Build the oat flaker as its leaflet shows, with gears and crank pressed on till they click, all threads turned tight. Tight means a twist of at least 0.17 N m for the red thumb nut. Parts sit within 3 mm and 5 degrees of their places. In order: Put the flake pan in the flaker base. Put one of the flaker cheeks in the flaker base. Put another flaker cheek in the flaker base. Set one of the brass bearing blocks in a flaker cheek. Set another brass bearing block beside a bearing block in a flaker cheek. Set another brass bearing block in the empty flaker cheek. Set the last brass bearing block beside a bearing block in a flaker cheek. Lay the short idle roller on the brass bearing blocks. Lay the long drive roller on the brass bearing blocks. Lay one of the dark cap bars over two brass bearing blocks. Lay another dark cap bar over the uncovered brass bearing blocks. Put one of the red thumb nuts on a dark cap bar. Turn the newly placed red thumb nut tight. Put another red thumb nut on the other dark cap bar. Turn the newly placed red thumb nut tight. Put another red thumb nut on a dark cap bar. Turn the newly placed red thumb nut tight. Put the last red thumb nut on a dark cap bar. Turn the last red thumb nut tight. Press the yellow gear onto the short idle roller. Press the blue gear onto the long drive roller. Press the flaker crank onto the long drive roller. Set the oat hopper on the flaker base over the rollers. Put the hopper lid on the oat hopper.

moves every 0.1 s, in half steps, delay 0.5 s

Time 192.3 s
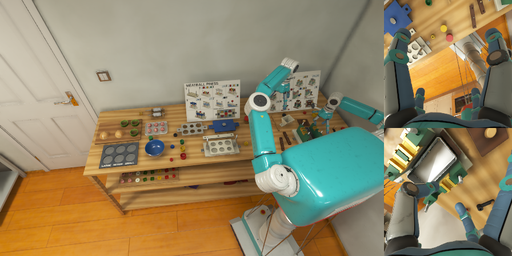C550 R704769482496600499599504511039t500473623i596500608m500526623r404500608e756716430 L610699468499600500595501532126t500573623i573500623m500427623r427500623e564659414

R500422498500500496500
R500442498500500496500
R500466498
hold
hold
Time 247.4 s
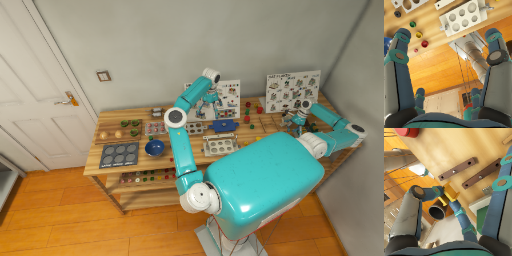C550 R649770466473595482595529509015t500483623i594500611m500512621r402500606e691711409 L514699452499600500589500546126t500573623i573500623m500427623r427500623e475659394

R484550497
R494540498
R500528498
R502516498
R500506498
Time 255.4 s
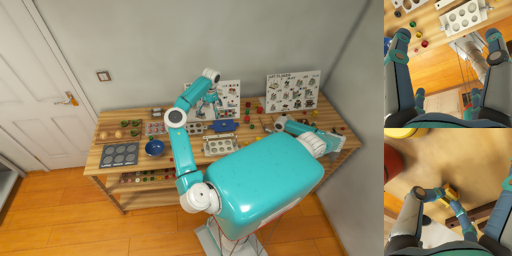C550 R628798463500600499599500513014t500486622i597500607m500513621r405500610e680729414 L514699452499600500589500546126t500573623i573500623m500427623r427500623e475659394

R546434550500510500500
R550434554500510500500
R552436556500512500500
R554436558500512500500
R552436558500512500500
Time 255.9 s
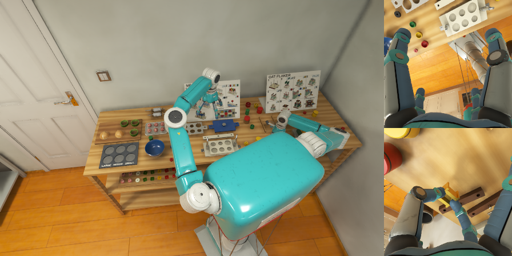C550 R632787468500600499600500509014t500486622i597500607m500513621r405500610e682724416 L514699452499600500589500546126t500573623i573500623m500427623r427500623e475659394

R550438556500512498500
R548442552502510498500
R542448544500508500500
R531462531500506500500
R519476519500504500500
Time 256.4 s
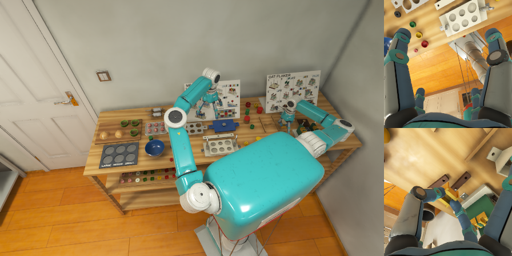C550 R646769483500600499600500499014t500486622i597500607m500513621r405500610e684714421 L514699452499600500589500546126t500573623i573500623m500427623r427500623e475659394

R510486508
hold
hold
hold
B501500496
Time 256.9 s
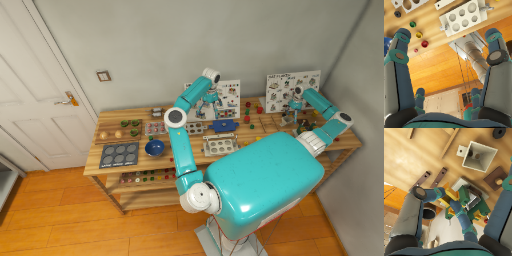C550 R657757495500600499600500491014t500486622i597500607m500513621r405500610e682707427 L514699452499600500589500546126t500573623i573500623m500427623r427500623e475659394

B503500484
B506500466
R506498496 L504498498 B508499451
R506498498500502500500 B510497442
R502498500 L502498502 B512495438
B512494440
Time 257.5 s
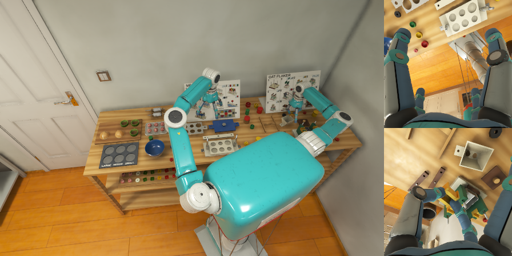C550 R658756496500600499600500490014t500486622i597500607m500513621r405500610e682706428 L514699453499600500589500545126t500573623i573500623m500427623r427500623e475659394

B511492451
B509490465
R498498501 B506488479
R499498502 L498498501 B502487493
R498496501 L497498497
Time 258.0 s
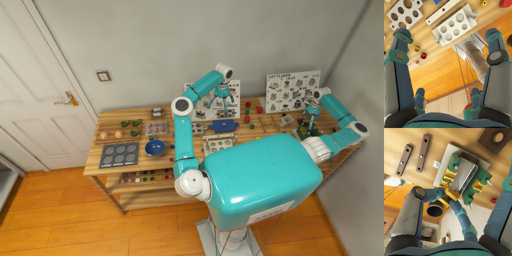C550 R683756477500600499595499470014t500486622i597500607m500513621r405500610e692706406 L533699463499600500596500527126t500573623i573500623m500427623r427500623e483659413

hold
hold
R499498498
L500498500
hold
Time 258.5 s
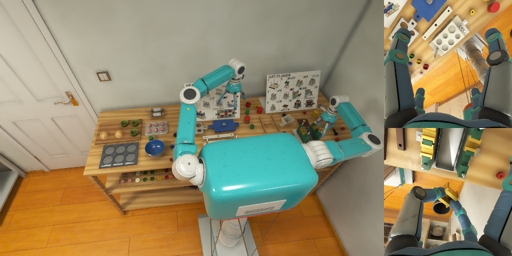C550 R696756464500600499591499458014t500486622i597500607m500513621r405500610e697706392 L546700471499600500599501514126t500573623i573500623m500427623r427500623e491659427

hold
R501488498 B500500500
R502478499500498500500
R508470512500492500500
R515472523501482502500
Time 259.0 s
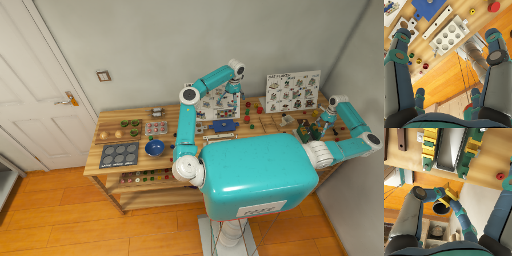C550 R696756464500600499591499458014t500486622i597500607m500513621r405500610e696706392 L546700470500600500599500514126t500573623i573500623m500427623r427500623e490659427

R522492533501470502500
R528518538501458502500
R526548536501452502500
R522568531501452502500
R515570521501460502500
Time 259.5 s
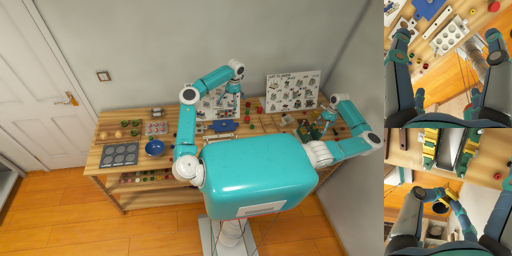C550 R697753466500600499592499460014t500486622i597500607m500513621r405500610e696705394 L546699470500600500599500514126t500573623i573500623m500427623r427500623e490659427

R509560510500472500500
R505542503500484500500
R502524499
R500508500502498499500
R499500498
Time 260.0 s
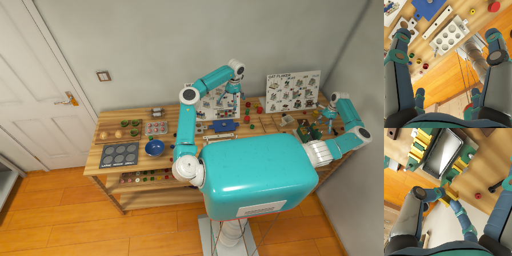C550 R703761475499600499600501497014t500486622i597500607m500513621r405500610e691708404 L546700470500600500599500514126t500573623i573500623m500427623r427500623e490659427

hold
hold
hold
hold
R501500496491500498500
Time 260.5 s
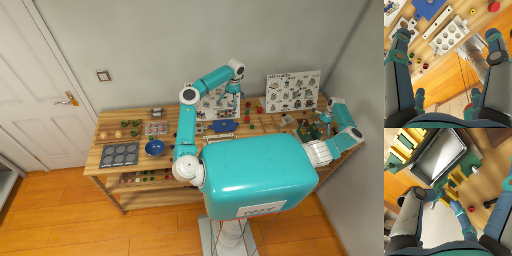C550 R705772477498600499599502511014t500486622i597500607m500513621r405500610e688713407 L546699470500600500599500514126t500573623i573500623m500427623r427500623e490659427

R500502494485500498500
R499506496483502499500
R499508496485502498500
R499510496491500498500
R501508496
R499506498
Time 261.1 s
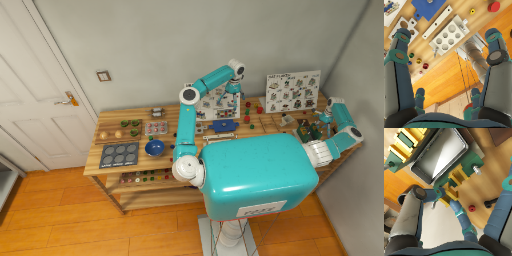C550 R705772476499600495599501511014t500486622i597500607m500513621r405500610e687713408 L546699470499600500599500514126t500573623i573500623m500427623r427500623e490659427

R499504498
R500500500
R501498502
hold
R500500500502500499500
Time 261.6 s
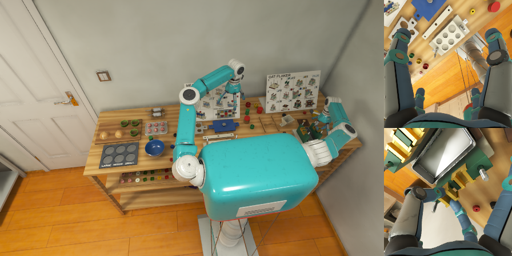C550 R705775476500599486599502511014t500486622i597500607m500513621r405500610e683713414 L546699470499600500599500514126t500573623i573500623m500427623r427500623e490659427

R501504496511500501500
R502506493521500502500
R502508491520500502500
R500508494513500502500
R501508498
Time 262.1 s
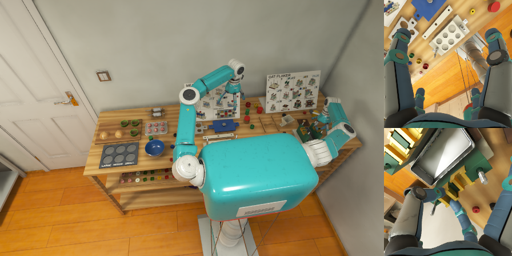C550 R705776476500599487599501511014t500486622i597500607m500513621r405500610e683714415 L546699470500600500599500514126t500573623i573500623m500427623r427500623e490659427

R502506499
hold
hold
hold
hold
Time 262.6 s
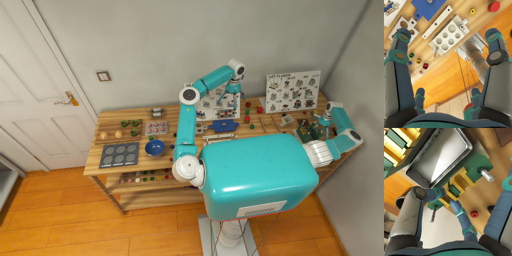C550 R705779476499600500599501511014t500486622i597500607m500513621r405500610e687716406 L546699470500600500599500514126t500573623i573500623m500427623r427500623e490659427

R499498498t500503499m500496498r498500498
Rt500501499m500499499r499500499
Rt500499500m500501500r499500500
Rt500497500m500502500
Rt500496500m500503500
Rt500495500m500504500r500500501
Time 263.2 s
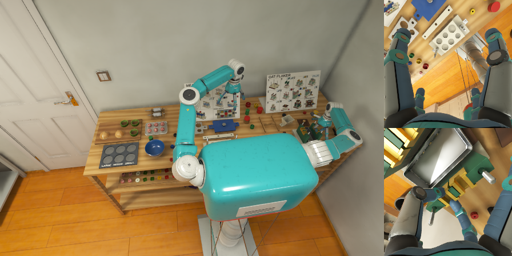C550 R705779476498600500599502511014t500486622i597500607m500513621r405500610e687717406 L546699470500600500599500514126t500573623i573500623m500427623r427500623e490659427

Rt500489501i500500501m500510501r499500500
Rt500488501
Rt500488501m500508501r499500499
Rt500496501
Rt500501500i499500501
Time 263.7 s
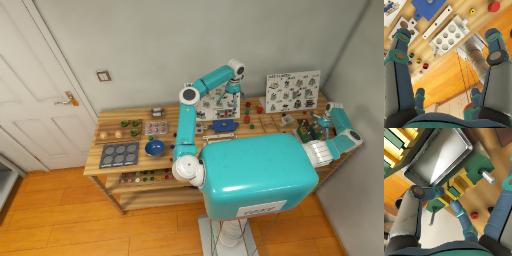C550 R705780476499600500599501511019t500483622i597500607m500516621r405500609e687717406 L546699470500600500599500514126t500573623i573500623m500427623r427500623e490659427

Rt500503500
hold
hold
R499496498
R501488498
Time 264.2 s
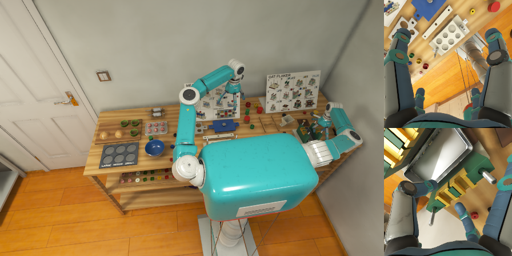C550 R705780476499600500599501511042t500470623i597500608m500525623r404500609e687717406 L546699470500600500599500514126t500573623i573500623m500427623r427500623e490659427

R501478498
R501464498
R499454498
R500454500
R500464500
R501480498
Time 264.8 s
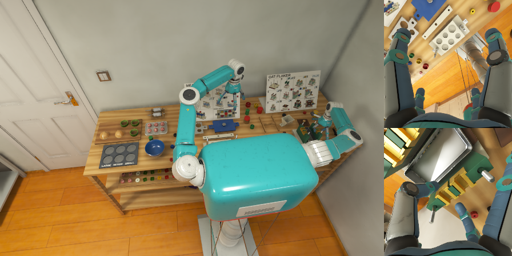C550 R705778476499600500599501511040t500473623i597500608m500526623r404500609e687716406 L546699470500600500599500514126t500573623i573500623m500427623r427500623e490659427

R501492498
hold
hold
R496484493
R489468484
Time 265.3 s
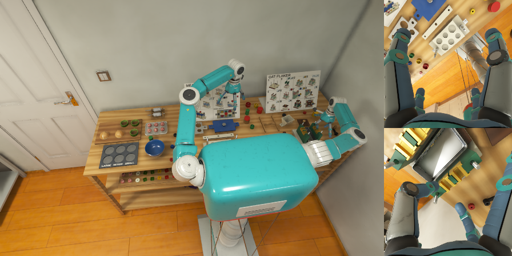C550 R705768476499600500599501511040t500473623i597500608m500526623r404500608e690712405 L546699470500600500599500514126t500573623i573500623m500427623r427500623e490659427

R475454466499500498500
R464446450e534464446
R465452452501500498500
R472464462
R484482480
R496494493498500501500
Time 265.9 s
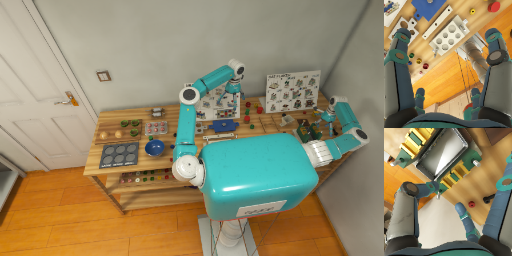C550 R704765474499600500599501511040t500473623i597500608m500526623r404500608e691710403 L546700470499600500599500514126t500573623i573500623m500427623r427500623e490659427

hold
hold
hold
B498500505
B496500514
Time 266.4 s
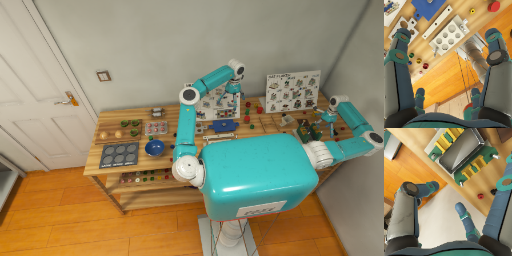C550 R696755464500600500599500511040t500473623i597500608m500526623r404500608e697703391 L546699469500600500599500514126t500573623i573500623m500427623r427500623e490659427

B493500526
R499496498 B490501536
R498496499 L499496496 B487502545
B484503554
R498498500 L498498498 B482504564
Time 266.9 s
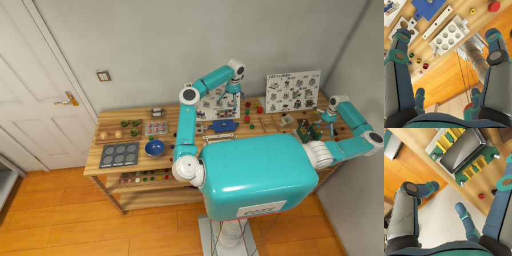C550 R696756464500600499599500511040t500473623i597500608m500526623r404500608e697703392 L546700470500600500599500514126t500573623i573500623m500427623r427500623e490659426

B480505575
R498498502 L498498500 B479506586
B478507597
L498498500 B477508605
R498498500 L498498498500498500500 B477509608
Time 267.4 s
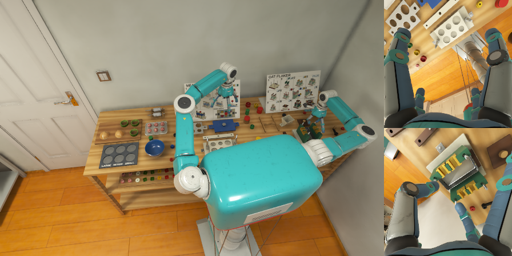C550 R683755475500600500597500524040t500473623i597500608m500526623r404500608e694703404 L534699462499600500596500527126t500573623i573500623m500427623r427500623e484659412

L500498498 B478511607
B479513605
B480514604
B482516600
B483517594
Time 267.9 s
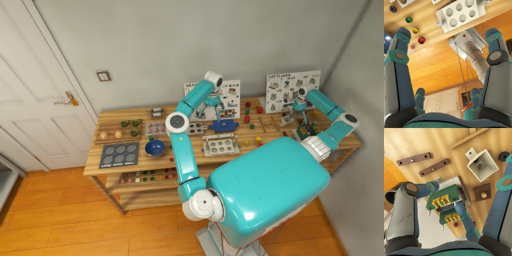C550 R656755491500600500589500545040t500473623i597500608m500526623r404500608e683703424 L514699443499600500588500548126t500573623i573500623m500427623r427500623e477659383

B484519587
B486521579
R503498499 B489522570
B492524561
L499498502 B494525547
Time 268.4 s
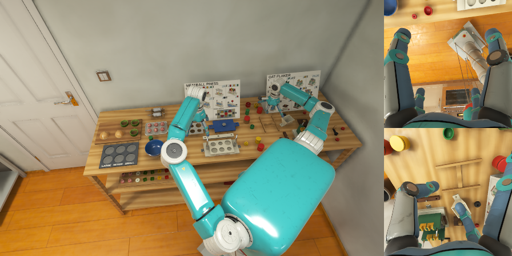C550 R619755503500600500573500568040t500473623i597500608m500526623r404500608e663703446 L495699418499600500570500571126t500573623i573500623m500427623r427500623e476659350

R500498500 L499498502500502500500 B497526529
B501527520
R503496499 L502496501 B509528515
L496500502 B519529513
B529528515
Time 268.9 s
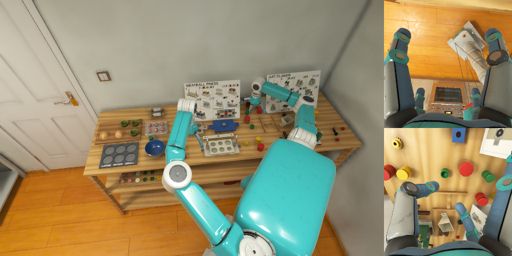C550 R590755506500600500559500581040t500473623i597500608m500526623r404500608e645703459 L486699399499600500555500583126t500573623i573500623m500427623r427500623e479659329

B537528527
B544529537
R496498499 L496500496 B551529546
L493500496 B555530552
B558530556
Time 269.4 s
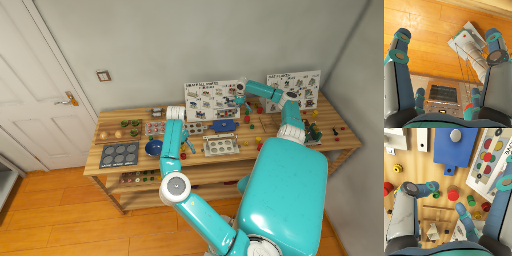C550 R565755509500600500548500588040t500473623i597500608m500526623r404500608e625703469 L474699389499600500545500589126t500573623i573500623m500427623r427500623e476659319

R500498500 B559532556
B559533554
B556535550
B551536545
B545537535
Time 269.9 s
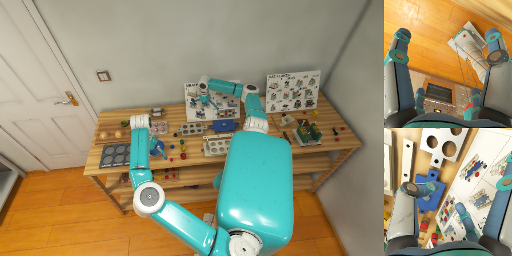C550 R502755514500600500529500596040t500473623i597500608m500526623r404500608e569703487 L438699377499600500526500597126t500573623i573500623m500427623r427500623e456659309

B538539525
R506496500 B530540515
B520541504
R509496503 L509494503 B509543491
hold
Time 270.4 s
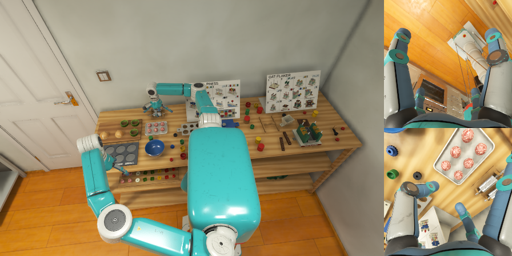C550 R422756501501600500501500600040t500473623i597500608m500526623r404500608e495703494 L399700353500600500498500600126t500573623i573500623m500427623r427500623e435659292

hold
hold
hold
R489498493
hold
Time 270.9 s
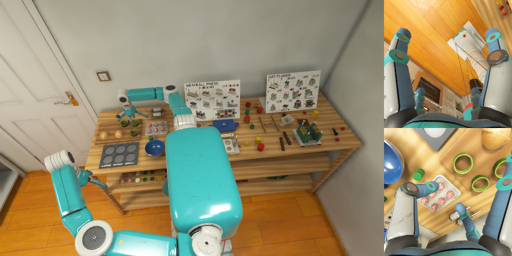C550 R389756489501600500490500599040t500473623i597500608m500526623r404500608e462703491 L382700339500600500486500599126t500573623i573500623m500427623r427500623e426659283

hold
hold
hold
hold
R501494504500496500500 B500500500
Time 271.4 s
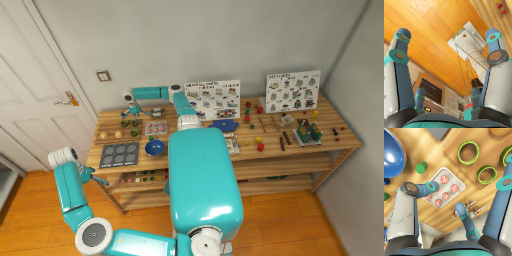C550 R393755491501600500492500600040t500473623i597500608m500526623r404500608e467703491 L383700341500600500489500599126t500573623i573500623m500427623r427500623e425659285

R509490508500488500500
R510490511502474499500
R508496518504460499500
R510506528504444499500
R516514535504432499500
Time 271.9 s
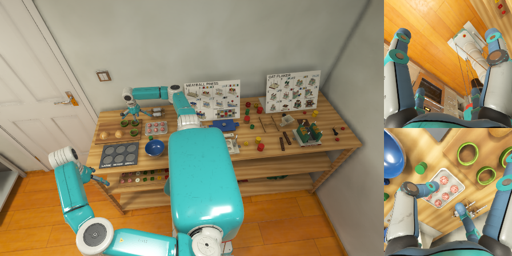C550 R394755491501600500492500600040t500473623i597500608m500526623r404500608e467703491 L384700342500600500489500599126t500573623i573500623m500427623r427500623e425659285

R521516537506426498500
R519516538506424498500 L506496498
R517518537505424496500
R518520536506424494500
R519518538506424494500
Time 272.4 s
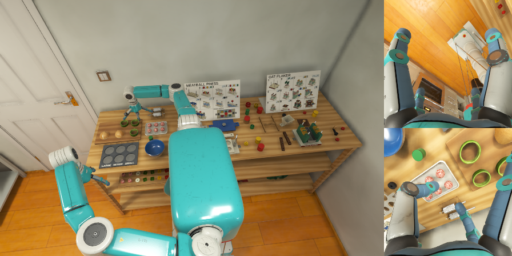C550 R396755496501600503462498593040t500473623i597500608m500526623r404500608e468701492 L384700342500600499489500599126t500573623i573500623m500427623r427500623e425659285

R519518538506424494500
R519518538506424492500
R519518538508424491500
R519518538507424489500 L501498502
R521518537507426489500
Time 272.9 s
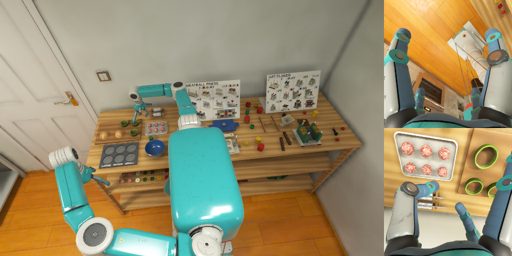C550 R401761506500600508411496546040t500473623i597500608m500526623r404500608e473699493 L384699342500600499489501599126t500573623i573500623m500427623r427500623e425659284

R521518537507426489500
R521518537506424487500 L503496501
R518518536506424485500
R518520536508426485500
R518520536508426485500
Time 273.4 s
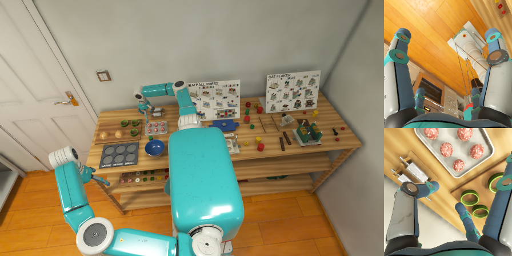C550 R405766517499599514403503476040t500473623i597500608m500526623r404500608e475698494 L384699342500600500489500599126t500573623i573500623m500427623r427500623e425659284

R518518536506426485500
R518520536506430485500
R517522532508436485500
R512524523506448487500
R508526516504464492500
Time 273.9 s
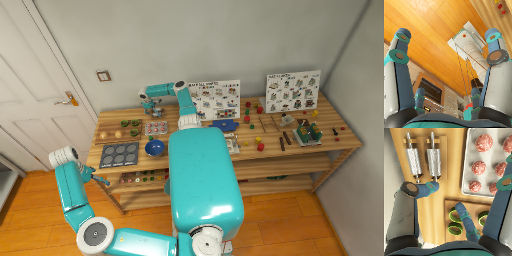C550 R410772527499598520443516419040t500473623i597500608m500526623r404500608e477699494 L384699342500600499489500599126t500573623i573500623m500427623r427500623e425659285

R505522509503480495500
R503516503
R503508501
hold
hold
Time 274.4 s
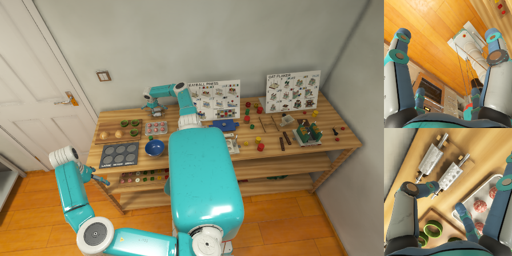C550 R414779536498597525502525403040t500473623i597500608m500526623r404500608e477702493 L384699342500600499489500599126t500573623i573500623m500427623r427500623e425659285

hold
R500508500
R501520502
R501530504
R502538506500502500500
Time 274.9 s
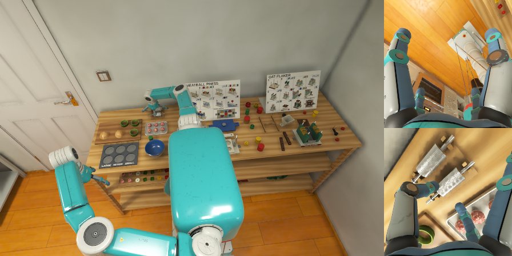C550 R415783537498597526511526404040t500473623i597500608m500526623r404500608e477705493 L384699342500600499489500599126t500573623i573500623m500427623r427500623e425659285

R501538508
R501532508
R502520506
R501510504
hold
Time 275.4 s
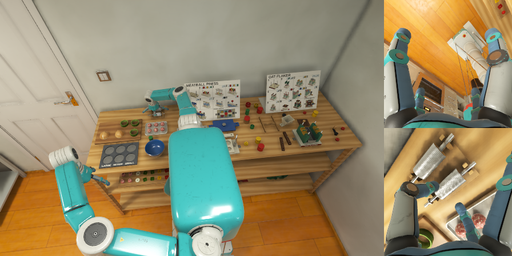C550 R415787538498597526511526404040t500473623i597500608m500526623r404500608e475708492 L384699342500600499489500599126t500573623i573500623m500427623r427500623e425659285

hold
hold
hold
R502498499t500504500m500497500
Rt500505500m500496500
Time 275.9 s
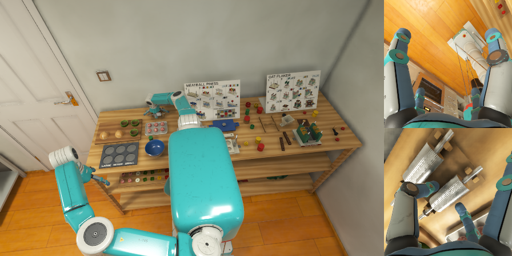C550 R415795539498597526510526404040t500473623i597500608m500526623r404500608e472714489 L384699342500600499489500599126t500573623i573500623m500427623r427500623e425659285

Rt500505500
Rt500505500m500496500
Rt500505500m500496500
Rt500500499m500496501
Rt500499499m500496500
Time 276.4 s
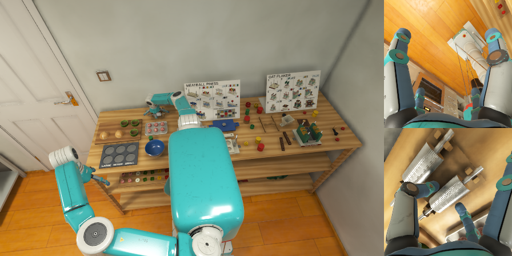C550 R415795539498597526510526404039t500474623i597500608m500526623r404500608e472714489 L384699342500600499489500599126t500573623i573500623m500427623r427500623e425659285

Rm500495500
Rm500494500
Rt500510496i499500501m500486493r502500502
Rt500520490i496500503m500473482r505500504
Rt500527484i494500505m500465471
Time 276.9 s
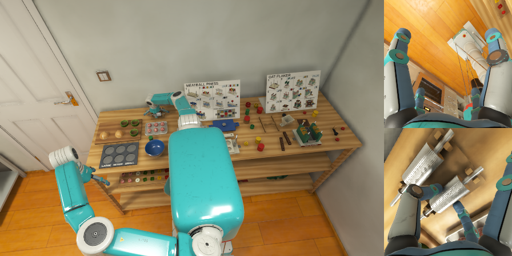C550 R415795539498596526510526404028t500479624i597500608m500520623r404500608e472714489 L384699342500600499489501599126t500573623i573500623m500427623r427500623e425659285

Rm500466473r505500504
Rt500526484i495500504r505500504
Ri495500504r505500504
Ri495500504r506500504
Ri494500504r506500504
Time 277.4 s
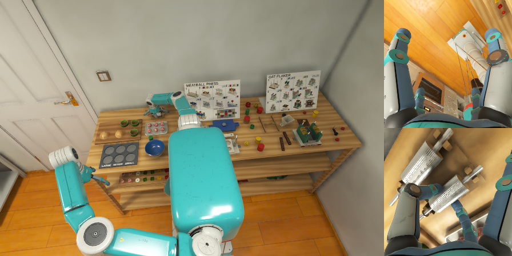C550 R415796539498597526510526404024t500479622i596500609m500516623r405500610e472715489 L384699342500600499489500599126t500573623i573500623m500427623r427500623e425659285

Ri505500495r494500495
Ri506500495r490500492
Ri509500493
Ri509500492r491500492
Rr495500495
